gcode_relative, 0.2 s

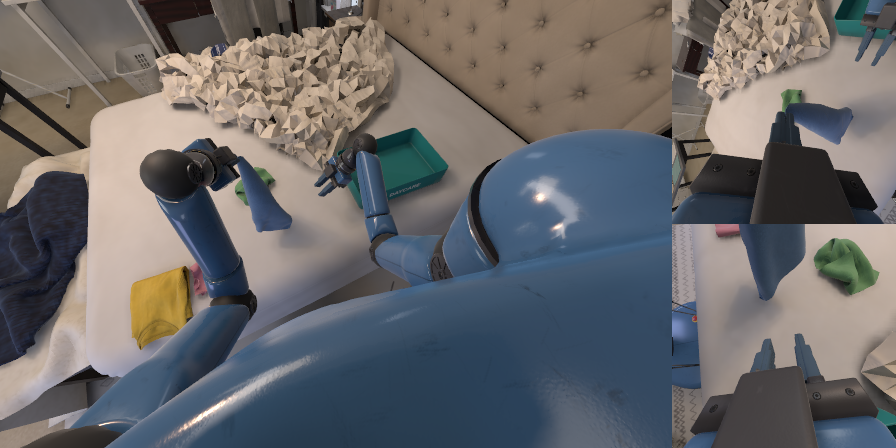R 557 -207 154, 17 62 -76, 98 -7 16, 31. L 564 19 395, 69 -33 -65, -72 -24 -65, 1. Base. Camera 88 -30 809, 42 -21 -88, -45 -89 0

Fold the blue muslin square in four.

T1 G91 G1 X-7.0 Y0.0 Z0.1 A1.6 B0.3 C-1.8 S31.0
T2 G91 G1 X1.4 Y0.8 Z3.0 A-3.3 B0.9 C4.7 S0.0
